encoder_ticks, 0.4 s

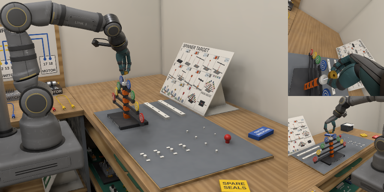R joints 6 -13 10 118 33 50 -56, 409 108 223, 0 0 -100, 72 69 0, 19, tips 12 23 104, 21 53 105, 5 55 105. Torso joints 492. Base. Camera -5 -1045 487, 38 88 -29, 91 -41 -4
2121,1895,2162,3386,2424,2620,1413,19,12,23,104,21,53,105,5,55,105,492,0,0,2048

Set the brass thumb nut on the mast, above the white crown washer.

2114,1882,2164,3419,2433,2581,1394,4,13,33,102,19,49,104,5,49,103,492,0,0,2048
